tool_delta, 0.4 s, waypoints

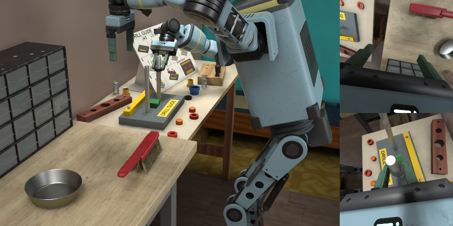R -50 592 1871, -25 69 -68, -94 0 35, 34. L -151 382 1358, 0 100 0, -35 0 -94, 110. Base. Camera 786, 0 40 92, 100 0 0

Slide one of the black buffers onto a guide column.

R440501557500500500497
